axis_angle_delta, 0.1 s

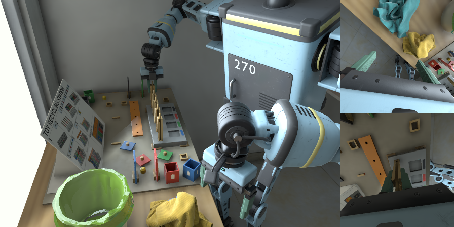R 182 -521 141, 0 1 -100, -86 52 0, 19. L 535 227 269, 0 0 -100, 0 -100 0, 110. Base. Camera 908 465 771, -55 -64 -54, -76 65 1

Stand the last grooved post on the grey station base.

right position: -0.1 0.0 -0.8; rotation: -0.16 0.93 -0.33 0.2; gripper: 0.0
left position: 0.0 0.0 0.0
base: 0.0 0.0 0.0
